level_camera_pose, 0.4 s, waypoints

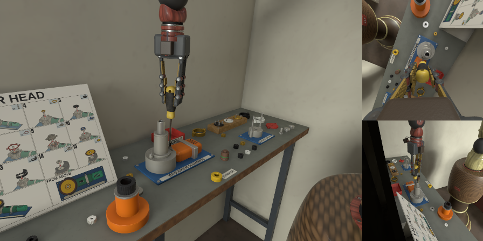R -24 181 663, 0 100 0, -94 0 34, 31. Camera 411, 1 36 93, 100 -3 0
R494545416500600500406500534031

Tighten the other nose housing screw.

R494546415500600500478500598022
